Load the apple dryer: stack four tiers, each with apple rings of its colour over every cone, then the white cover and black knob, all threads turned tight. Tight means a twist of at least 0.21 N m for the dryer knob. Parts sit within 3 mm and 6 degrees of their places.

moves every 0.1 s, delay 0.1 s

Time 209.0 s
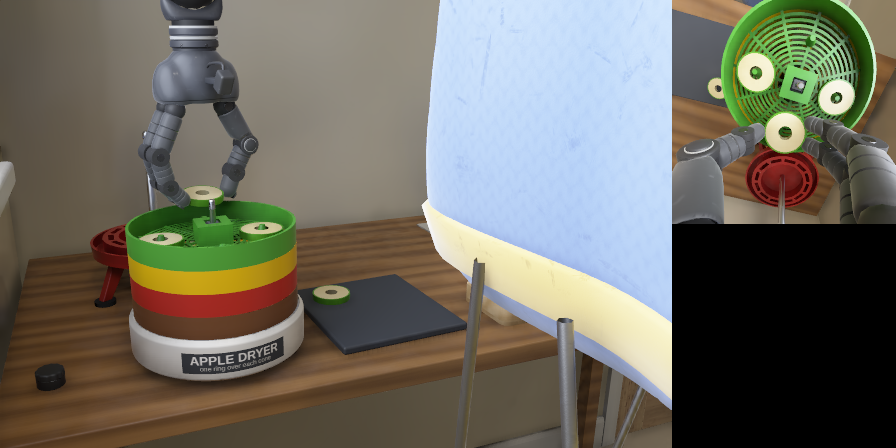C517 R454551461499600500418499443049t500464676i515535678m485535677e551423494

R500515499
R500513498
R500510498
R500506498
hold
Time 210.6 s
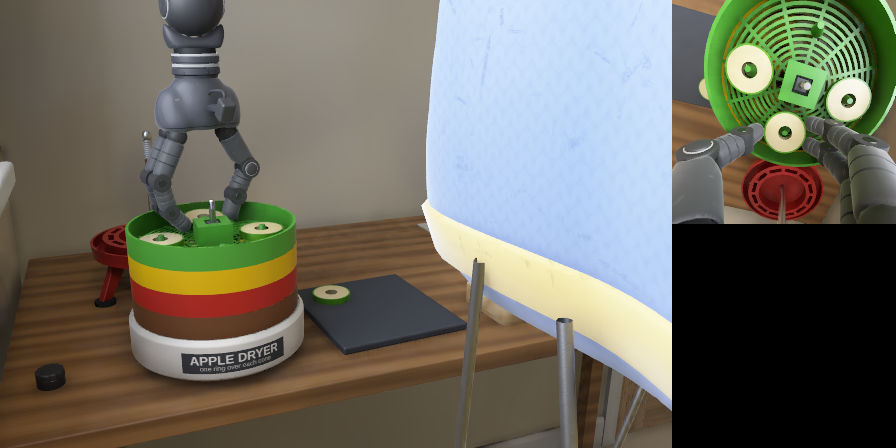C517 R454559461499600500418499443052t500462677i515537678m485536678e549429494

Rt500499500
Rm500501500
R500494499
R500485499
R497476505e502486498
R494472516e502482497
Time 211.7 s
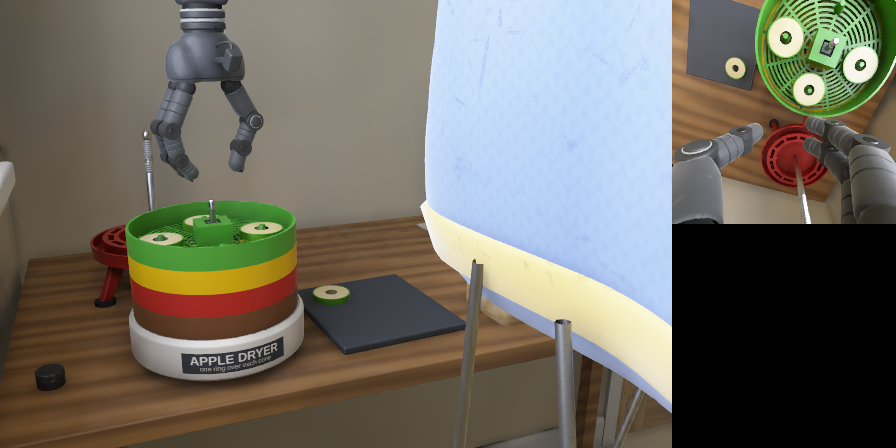C517 R456545481500600499419499441054t500461677i515538678m485538678e556420495

R538516527500497500500
R542523519501497500500
R542527511501497500500
R541532503500498500500e530517513
R538534496500498500500
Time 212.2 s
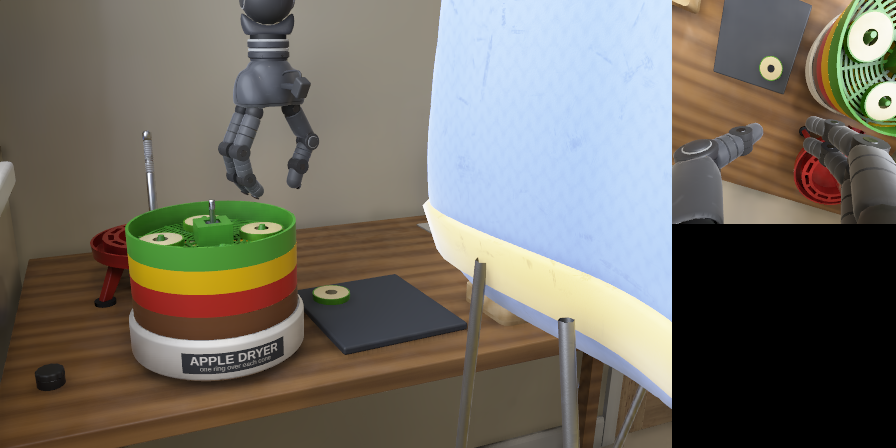C517 R477557492499600499422499437054t500461677i515538678m485538678e574424503

R535536488500497500500
R532538482500497500500
R526536478500498500500
R521533475500498499500e503520503
R514526478
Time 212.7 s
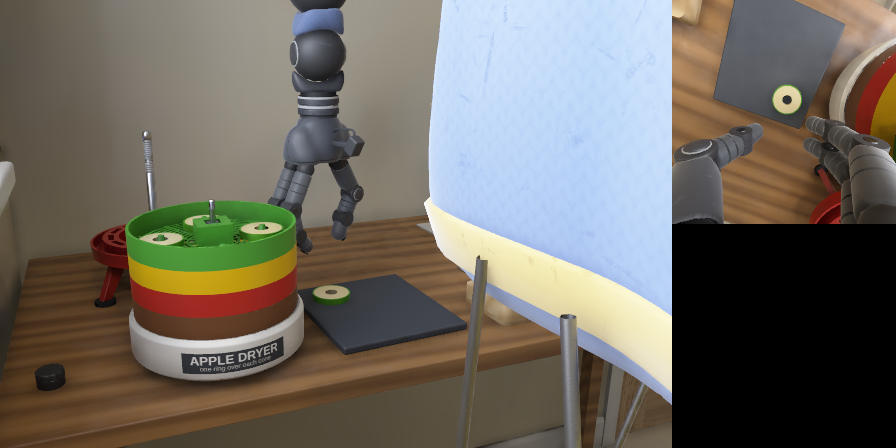C517 R493576485499600499425499434054t500461677i515538678m485538678e585435508

R508517483
R504509490
R502503495
hold
hold
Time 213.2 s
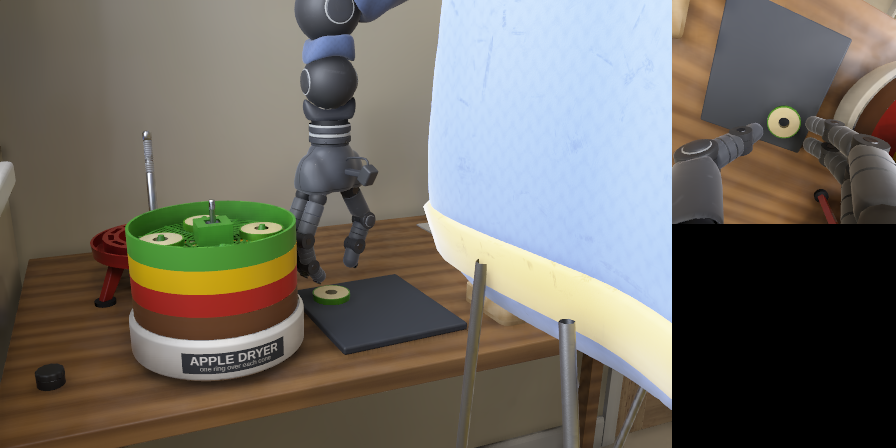C517 R497583479500600499425500433054t500461677i515538678m485538678e585440508

hold
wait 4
R500508499501506501500t500497500i500503500m500503501
R500517500501511501500
R500521499500509501500
R500518500500504500500m500501500
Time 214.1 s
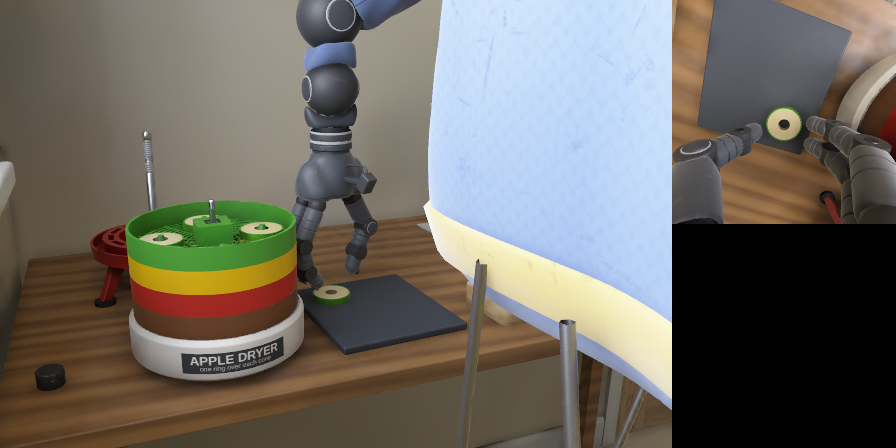C517 R497587479499600500420499440058t500459677i515539678m485539678e585444509

R503511501
R506503504
R512498509e514496503
R516498513
R517498515
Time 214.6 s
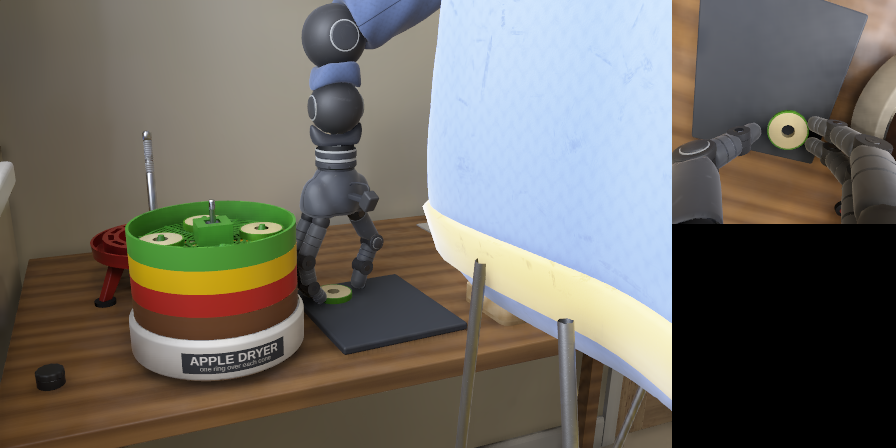C517 R500592482499600500418499442060t500458677i515540678m485540678e587447509

R518500515
R518499516
R518498516
R518498515e519496502
R518498515e520495502
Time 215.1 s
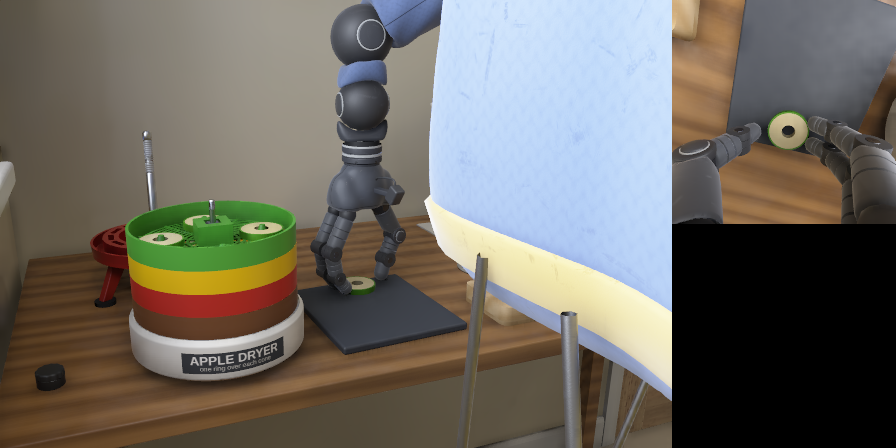C517 R509592490499600499418499442060t500458677i515540678m485540678e598446511

R518498515e521498502
R518499515e519500501
R518500515e519500501
R517499514e520501501
R512497512e517502501
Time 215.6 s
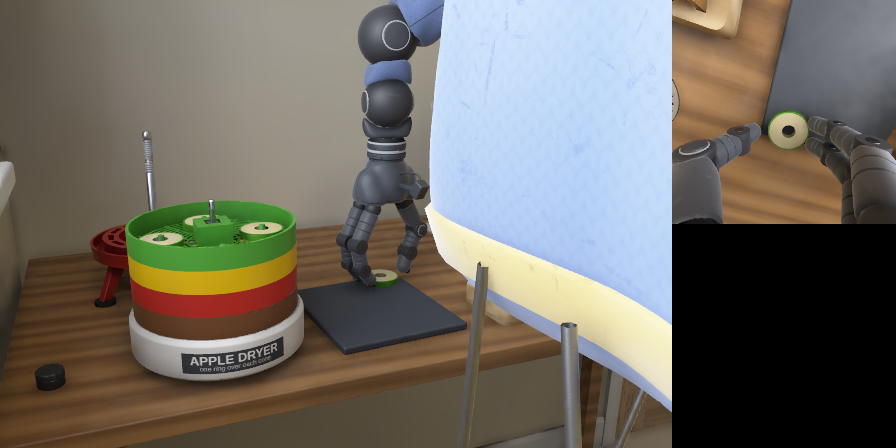C517 R519593499499600499418499442060t500458677i515540678m485540678e609445511

R508500506501503500500e516511501
R502499501501514500500e515520501
R499499498500526500500
R497498498500537500500
R498499497500543500500e505515500
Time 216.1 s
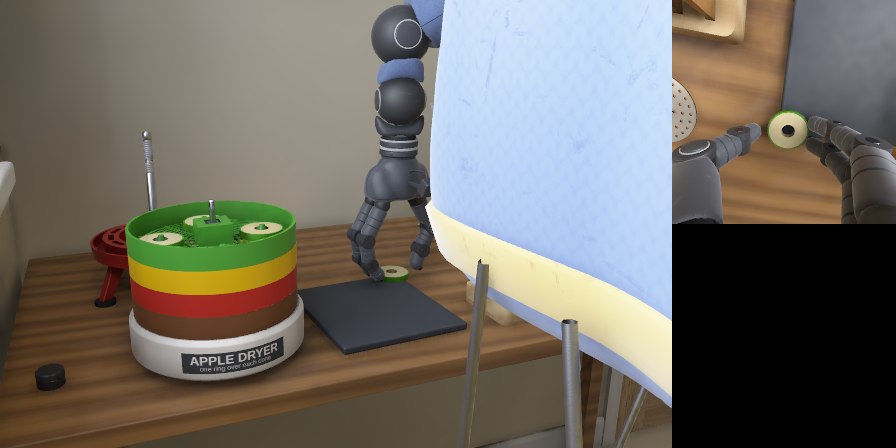C517 R523592502499600500409499459060t500458677i515540678m485540678e616450512

R499499498500545500500
R500499498500545500500e506513500
R500499498501541500500
R500498498500534500500
R499498500497520502500
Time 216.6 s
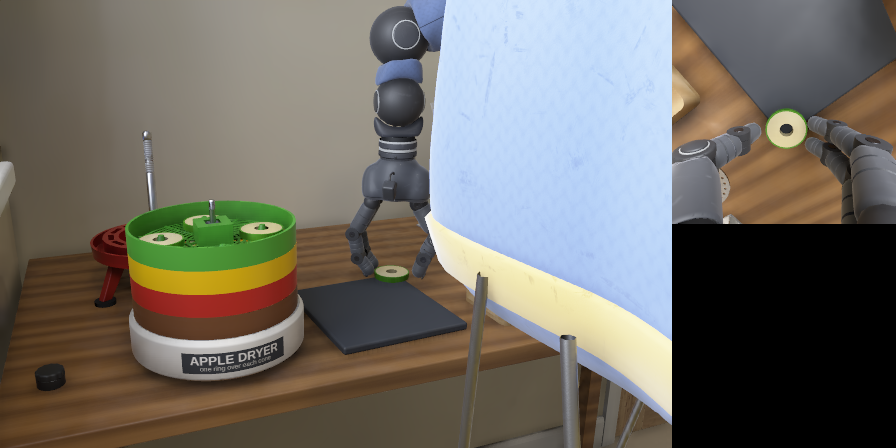C517 R523593502499600501407499535060t500458677i515540678m485540678e619457512

R500503499494507503500
R501504500493501504500
R501504500493500504500
hold
R500500499
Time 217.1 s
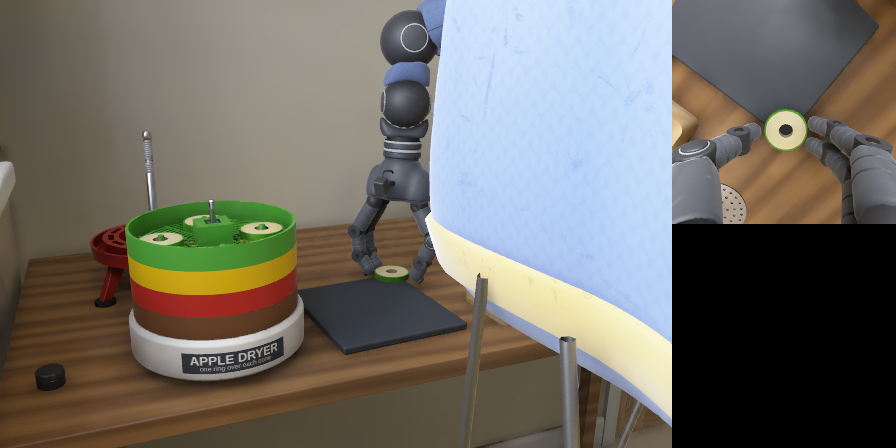C517 R523594502494599492415499552060t500458677i515540678m485540678e626461511

hold
hold
Rt500505500i500495500m500495500
hold
Rt500505500i500495500m500495500
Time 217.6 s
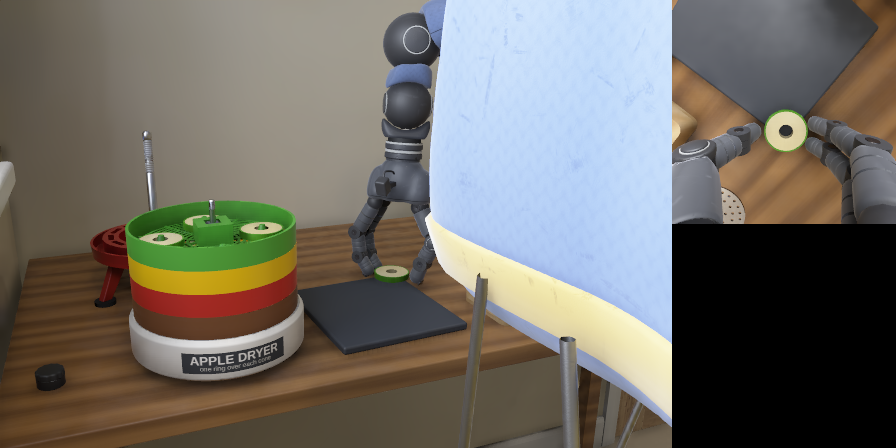C517 R523594502493599491415499552059t500459677i515540678m485540678e626462511

Rt500505500i500495500m500494500
Rt500499500i500500499m500494500
Rt500499500i500501500m500494500
Rt500503499i500498499m500499499
Rt500507499i500496500m500499499
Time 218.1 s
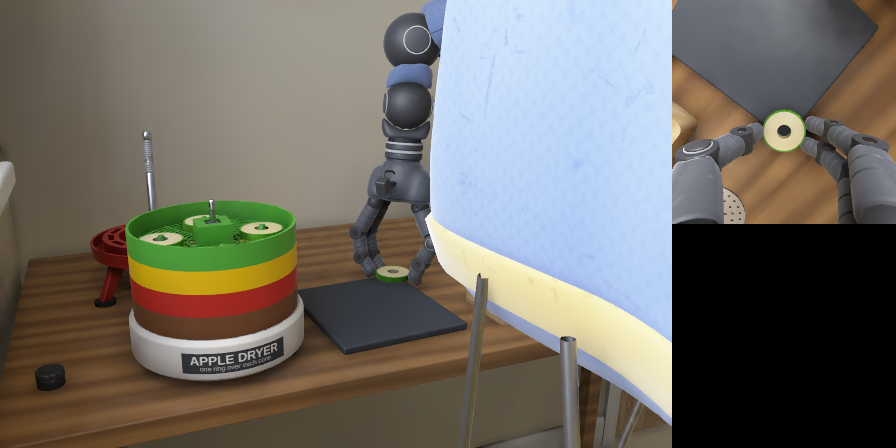C517 R523594502493599491415499552051t500461677i515537678m485533679e626462511

R499493498
R499484498m500498499
R498470495500498500500t500504499m500497499
R496458488501495500500i500496499e501477501
R491451479501493499500e493471501
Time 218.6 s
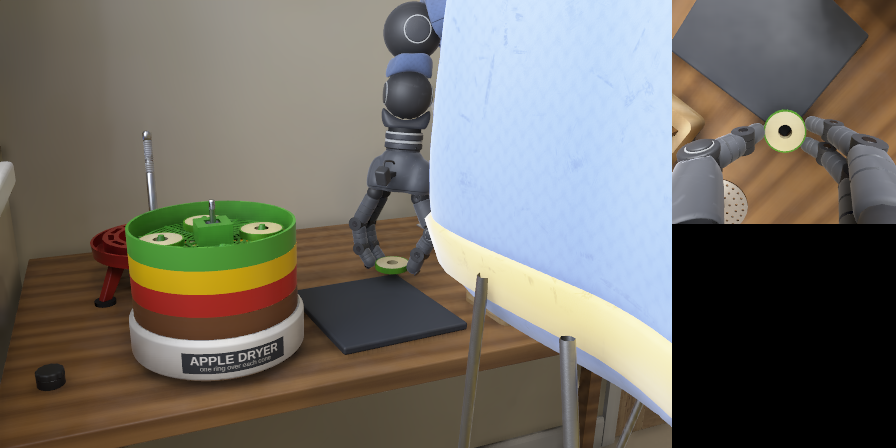C517 R522588502493599490414499551049t500464677i515536678m485534678e627459511

R486451471501491499500e484472500
R482455466502489499500e479476500
R480458462502489498500e472476500
R477463459501489498500e463465498
R473467457501489499500e457459495
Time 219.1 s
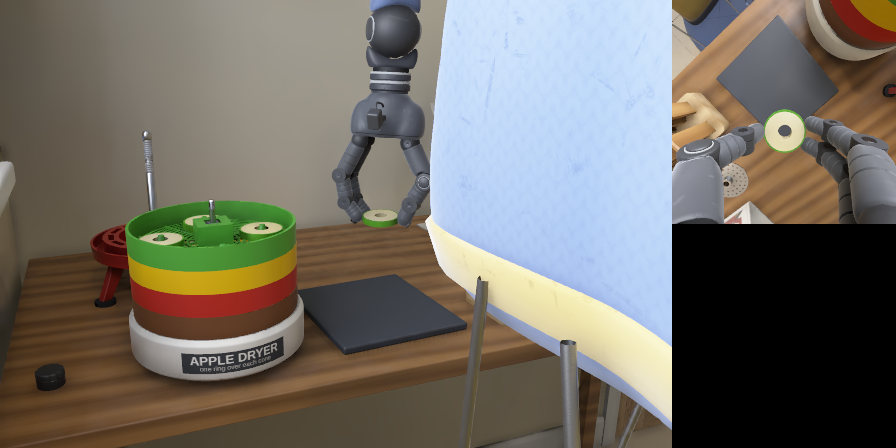C517 R515564487495600493407498536048t500464676i515536678m485533678e620444511

R471470456502489499500e455468494
R470473455502489499500e456478494
R468476456501489499500e453484492
R466480456501489499500e450482489
R463484455501489500500e444471482
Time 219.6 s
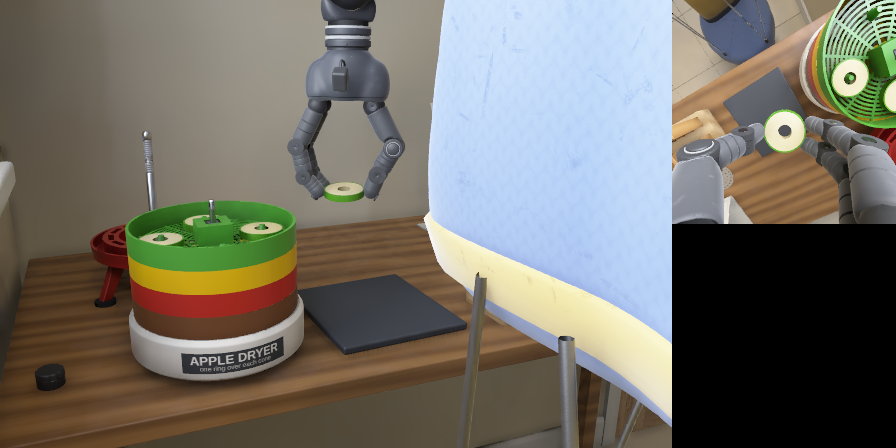C517 R500549465498600496401499517048t500464676i515536678m485533678e595427508

R462487456502490500500e443471479
R460491456502490500500e443483479
R459497457501489500500e446495480
R459501461501490500500
R462507465501492501500
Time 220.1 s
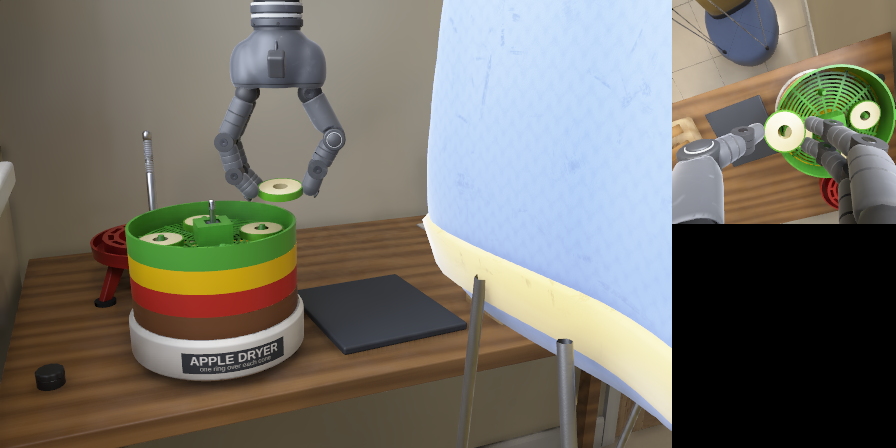C517 R480544442499600499400499497048t500464676i515536678m485533678e564416497

R469510474501494501500
R481512484
R491509492
hold
hold
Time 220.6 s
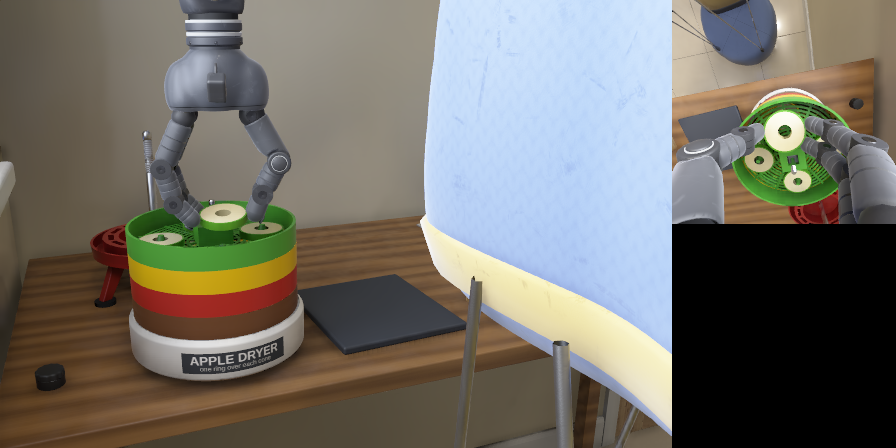C517 R466550431499600500401499488048t500464676i515536678m485533678e547421490

R500499499
hold
hold
hold
hold
R499505500
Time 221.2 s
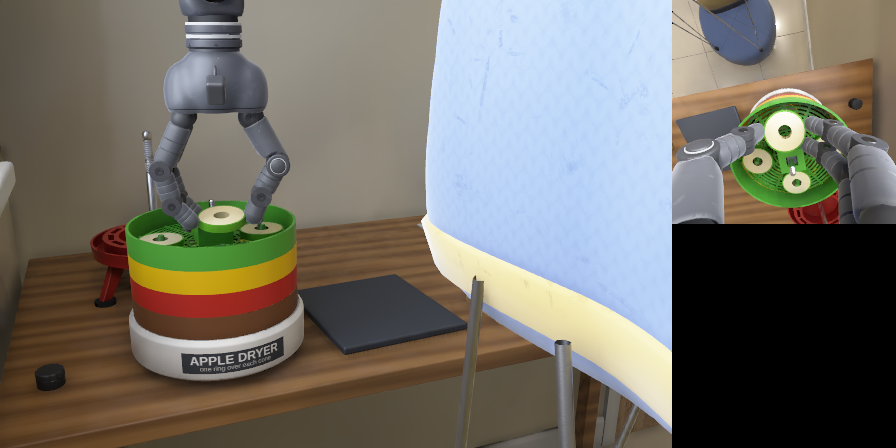C517 R466550431499600500401499488048t500464676i515536678m485533678e547421490

R498510501
R498514501e495508501
R499514500e494508500
R500513499e496510501
R500513498
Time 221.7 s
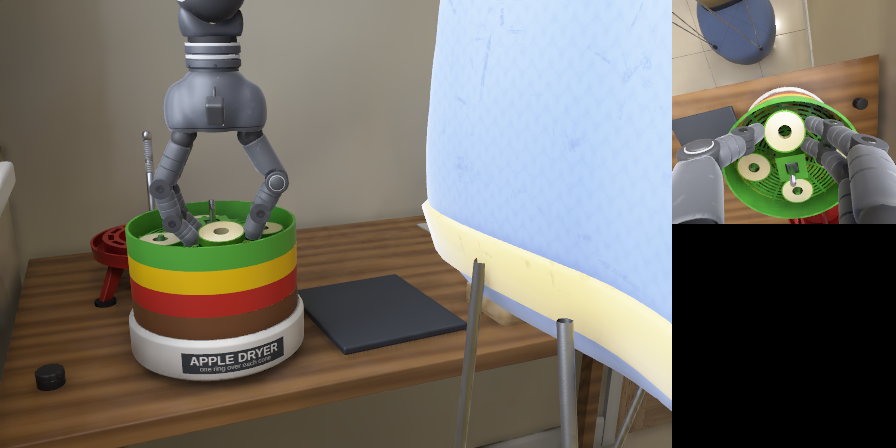C517 R466556432499600500401499488048t500464676i515536678m485533678e545424491

R499506498
R500501498
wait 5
Rt500502500i500498500m500499500
Rt500499500i500499500m500499500
Rt500498500i500502500m500502500
Rt500498500i500503500m500503500
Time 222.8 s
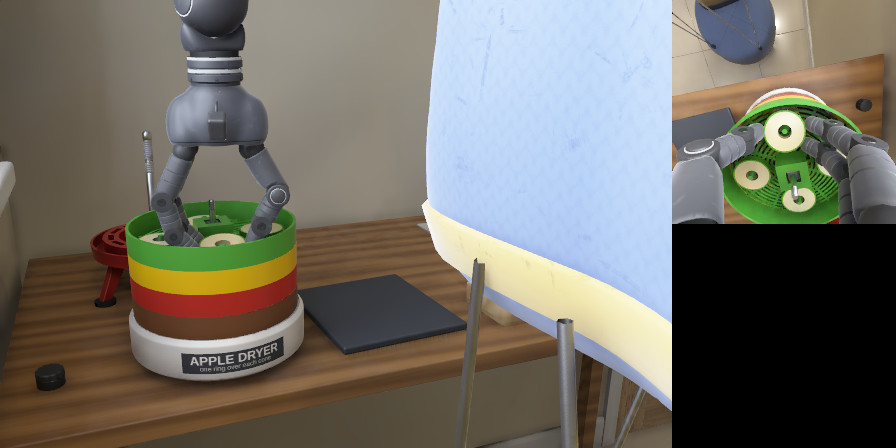C517 R466559432499600500401499488049t500463677i515536678m485534678e545427491

hold
Rt500499500
Ri500499500m500502500
Ri500499500
R499495499
R499487499
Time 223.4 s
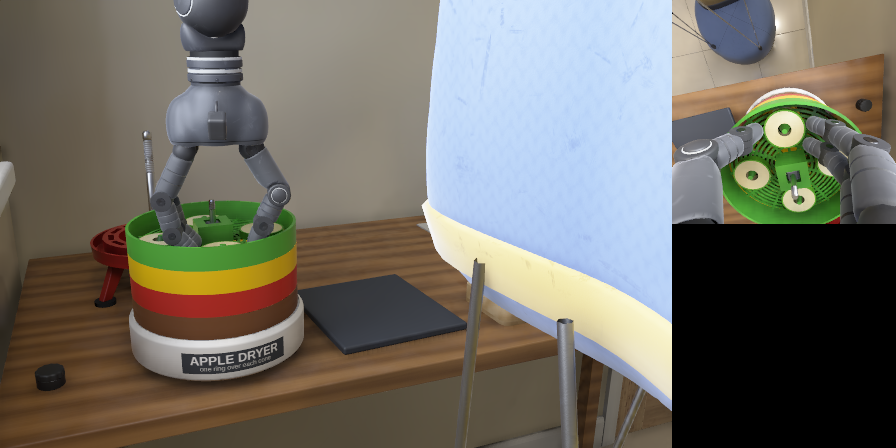C517 R466559432499600500401499488054t500461677i515538678m485537678e545427491

R505477501
R514469505
R526467512e532475510
R537471519
R545478523
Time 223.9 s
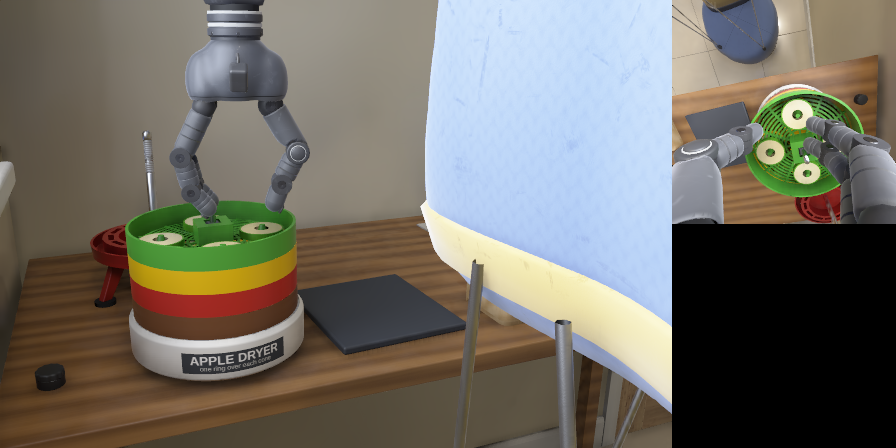C517 R473545436498600500401498488054t500461677i515538678m485537678e553418493

R548485525500500499500
R548490526e554491516
R547494527e555493514
R547497527e556497513
R548500527500499499500e558502512
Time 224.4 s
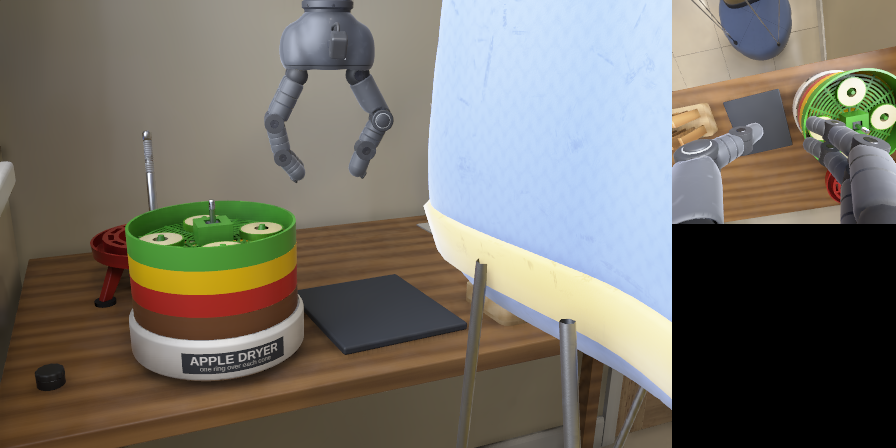C517 R499539450498600500401498488054t500461677i515538678m485537678e581411502

R548502528e560503510
R548504529e559505507
R547505529e559507505
R546506528e559509503
R546508529e559510500
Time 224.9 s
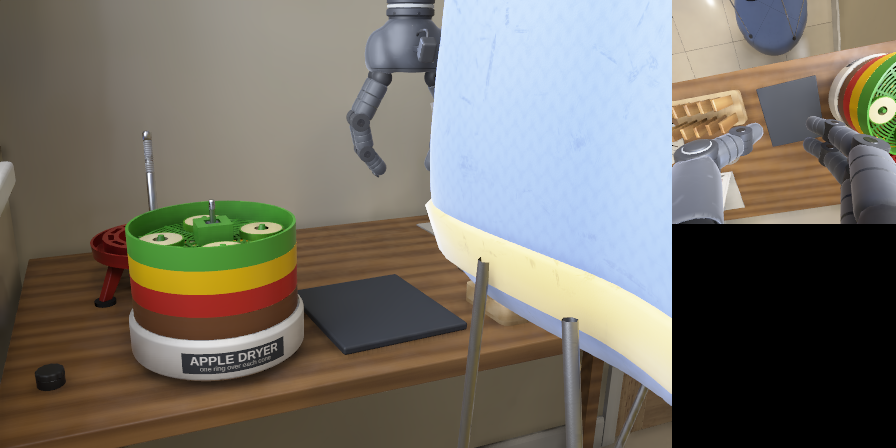C517 R524542465498600500401498487054t500461677i515538678m485537678e613413506

R546508529e560512498
R546509529e558512495
R545510529e557512493
R545511530e556515491
R545512529501499499500e554514489
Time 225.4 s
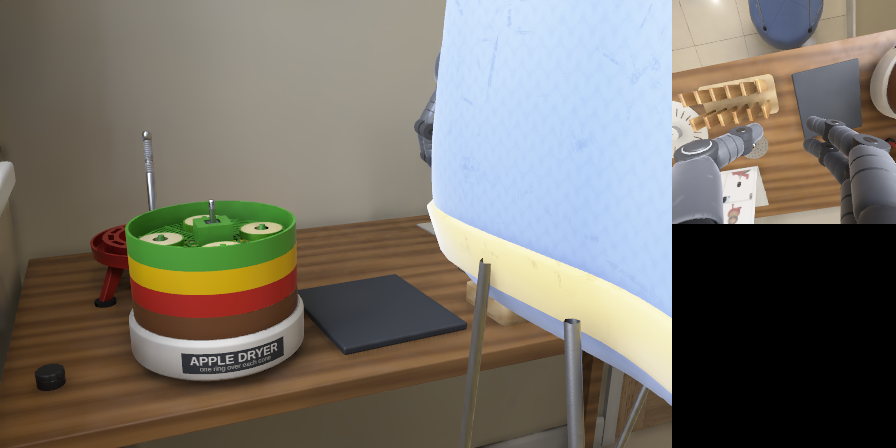C517 R549547482498600500401498487054t500461677i515538678m485537678e643418504

R545513529e552515487
R544514529e550517486
R544514529500500500500e547517484
R545515527e546515482
R545516527e544516481
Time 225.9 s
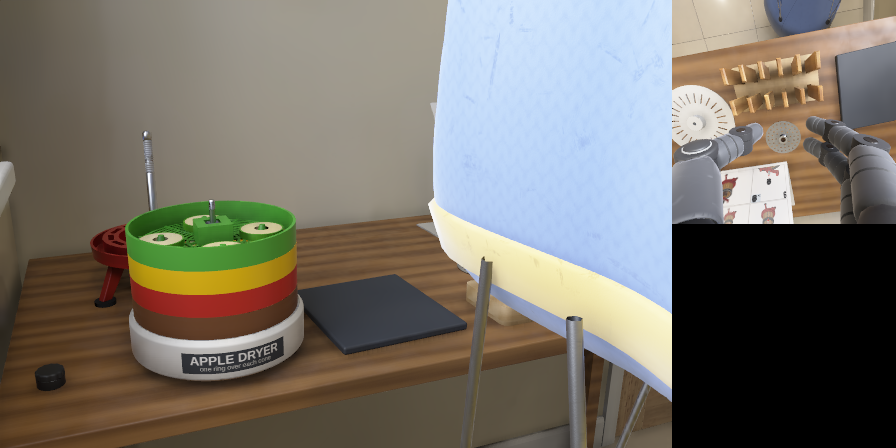C517 R573555498499600499401499486054t500461677i515538678m485537678e670426497

R545517526e540517481
R545518525e537517481
R544520523501499499500e537525481
R545521521e538530479
R547523518e535526478
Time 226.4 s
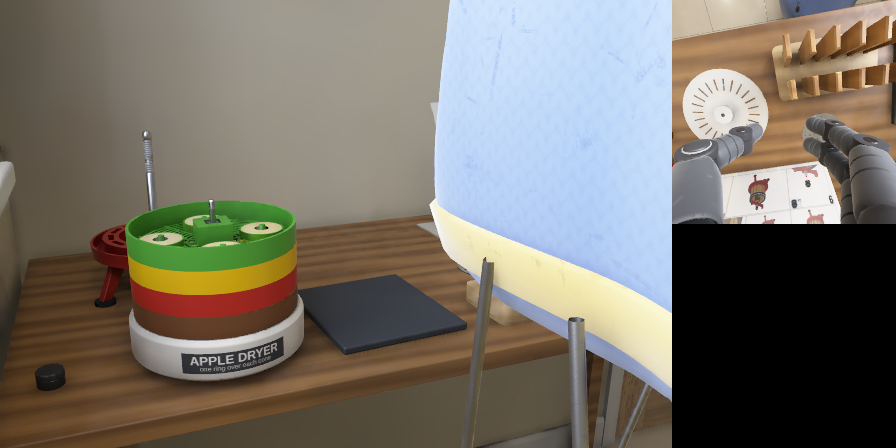C517 R597566511499600499401499485054t500461677i515538678m485537678e692435487

R547525514e532518478
R546526509
R542526503
R536524499501500500500e526522478
R526518496
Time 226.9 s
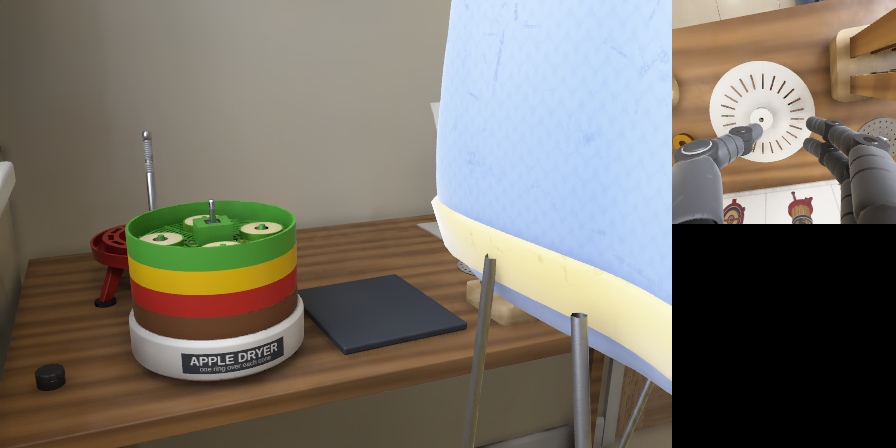C517 R621580517499600500401499485054t500461677i515538678m485537678e708445476

R517510496
R507503498
hold
hold
hold
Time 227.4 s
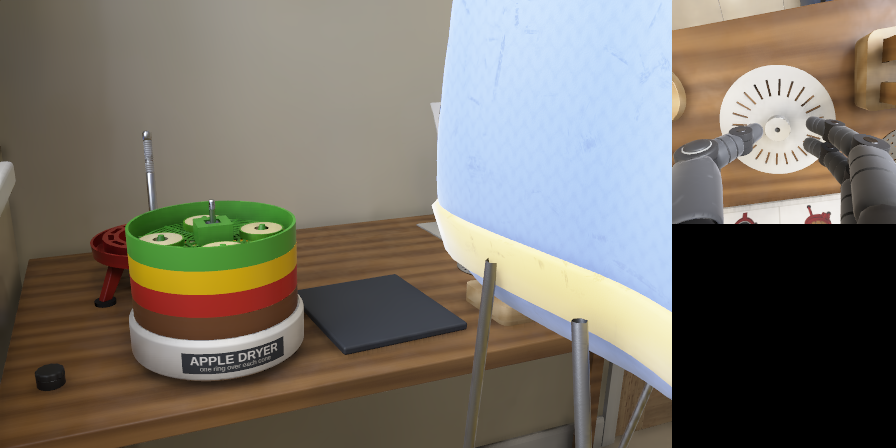C517 R627584517499600500401499485054t500461677i515538678m485537678e714450470

R500499498
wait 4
R499498499
R498497499
hold
R499498499
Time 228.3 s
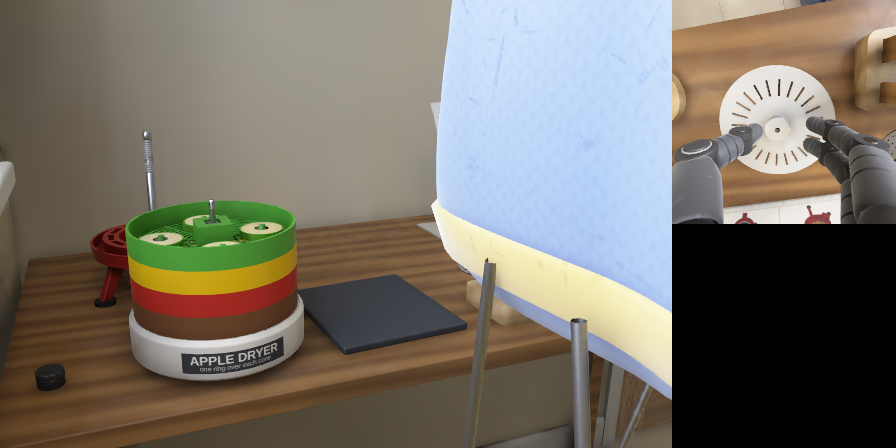C517 R627584516499600500401499485054t500461677i515538678m485537678e713450470

hold
hold
R504502505t500502500i500498500m500499500e501506500
R507507510t500504499i500497499m500497499e501509500
R507514509t500502500i500499500m500499500e497509502
R504518506500500500500t500499500e495507504
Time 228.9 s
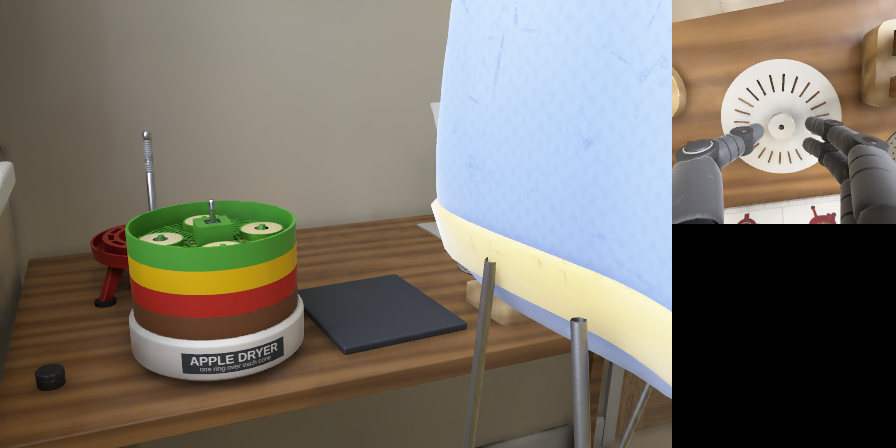C517 R629587519499600500401499485050t500463676i515536678m485536677e713452470

R502518502t500499501e495508504
R500515500t500499500e496505504
R499508498e497502503
Re499501501
hold
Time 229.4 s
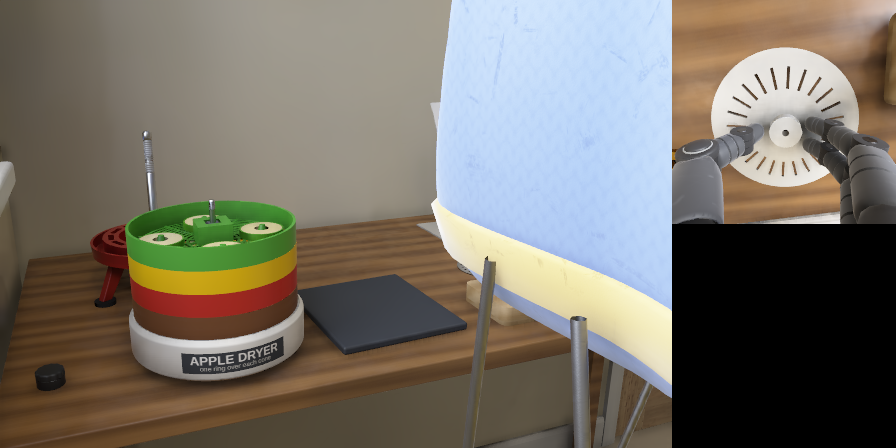C517 R630595521499600500401499485052t500462677i515537678m485537678e711454473

hold
Rt500504500i500496500m500496500
Rt500505500i500495500
Ri500495500m500496500
Rt500505500i500495500m500496500
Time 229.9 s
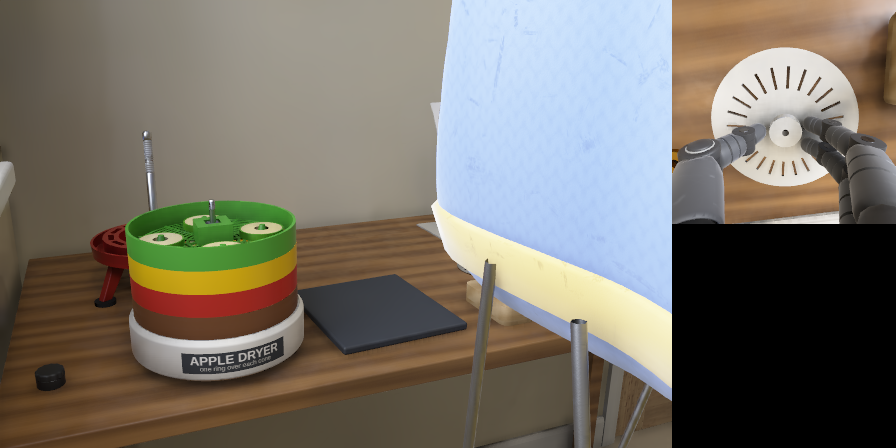C517 R630595521499600500401499485045t500466676i515533678m485533678e711454472

Rt500505500i500495500m500496500
Ri500495500m500496500
Rt500499500i500499500m500496500
Rt500499500m500496500
Rt500501500i500499500m500501500
Rt500507499i500496499m500498500
Rt500511497i500493498m500496499
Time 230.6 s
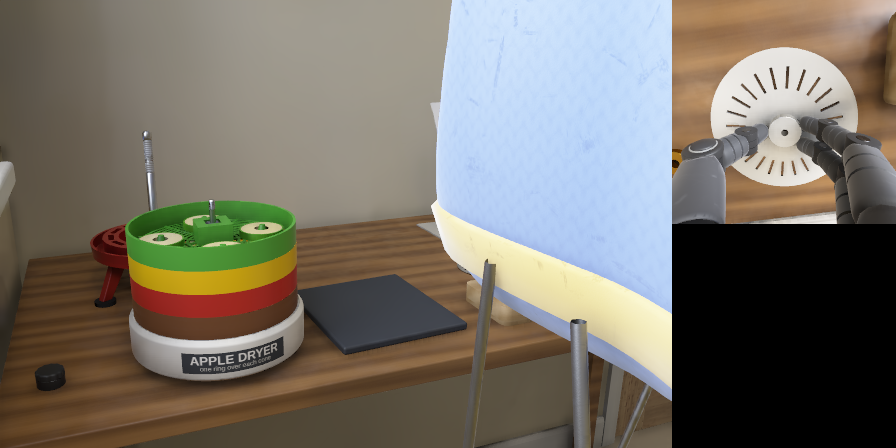C517 R630595521499600500401499485038t500468677i515529678m485528678e711454472

Rt500507498i500494499
R500497499t500507498i500493498m500495498
R500491499t500507498m500494498
R499483498t500508498i500492498
R498472498t500509498m500494499
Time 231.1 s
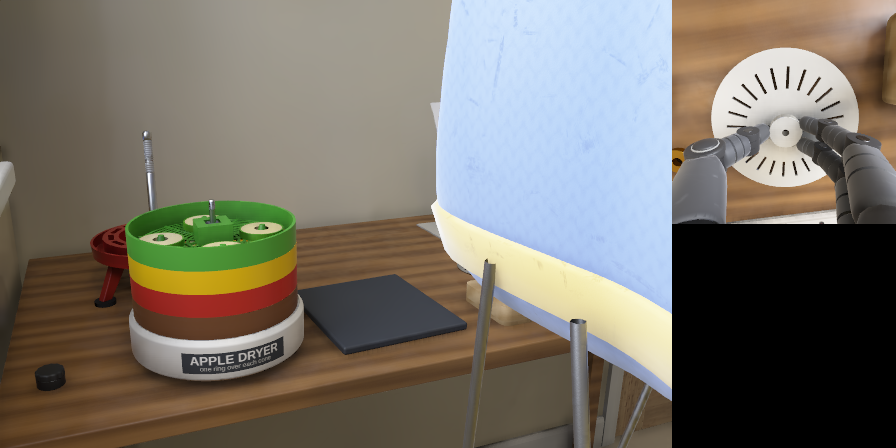C517 R630593521499600500401499485035t500471676i515529678m485528678e712454472

R497463497i500492498
R494454496t500510497i500491498m500493498
R489448494t500512497i500490498m500492498
R483446492t500512496e499488500
R478448490499501499500i500490497e494484506
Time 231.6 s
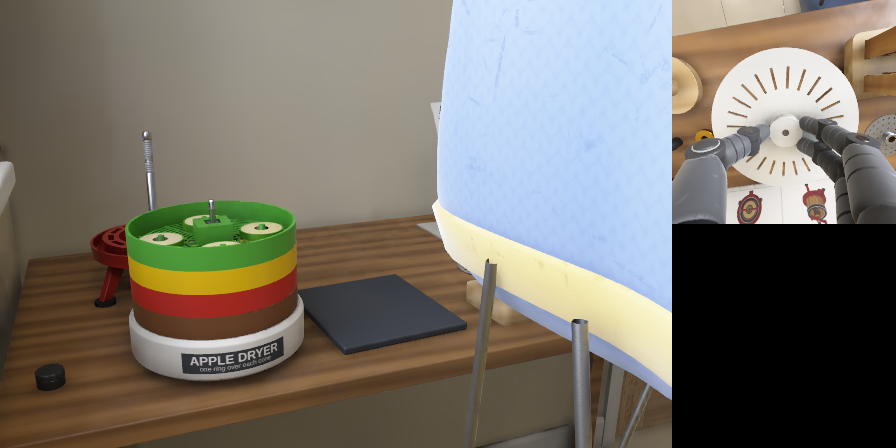C517 R627571519499600501401499485035t500471677i515529678m485528678e716451468

R472452487i500489497m500492498
R466456485
R462461483
R458465481
R454470479500501500500e473483522
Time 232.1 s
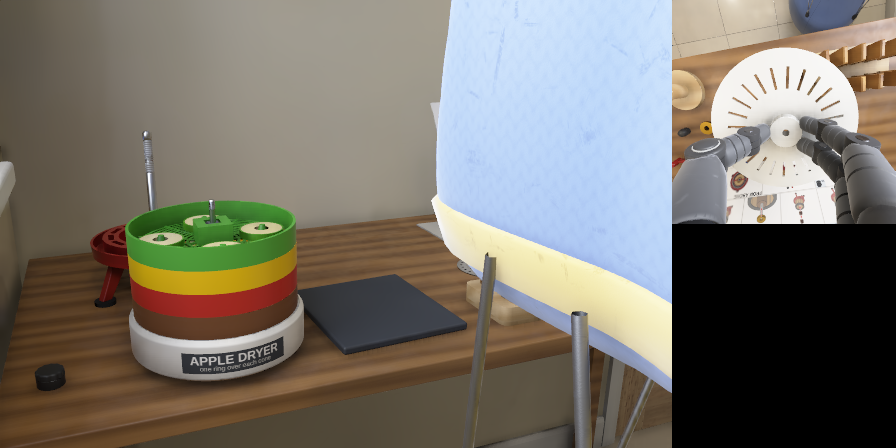C517 R610549512499600500401499486034t500471676i515529678m485528678e710443473

R452475477e469475523
R451479477e463464523
R450482477e458454522
R450485477e454457521
R450487477e454470520
